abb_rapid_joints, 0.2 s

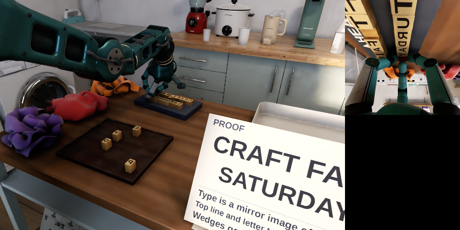R joints -2 57 40 3 -63 -134, 718 103 46, 5 51 -86, -83 50 25, 9, tips 0 -19 152, 16 9 153, 1 0 142. Torso joints 634. Base. Camera 1 -355 406, 79 39 -47, 45 -89 2
MoveAbsJ [-2.2,57.2,40.0,2.8,-62.6,-134.1], vmax, fine, tool0;
g_MoveTo 8.6;
Set_thumb [0.0,-18.5,151.9];
Set_index [16.0,9.2,152.6];
Set_middle [0.7,-0.4,142.4];
Set_torso [634.3];
Set_base [0.0,0.0,0.0];

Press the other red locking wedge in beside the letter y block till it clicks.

MoveAbsJ [-2.1,58.2,36.1,2.8,-59.9,-134.3], vmax, fine, tool0;
g_MoveTo 6.9;
Set_thumb [0.0,6.4,136.7];
Set_index [-14.7,-9.6,129.9];
Set_middle [8.7,-5.4,136.4];
Set_base [0.2,0.0,0.0];
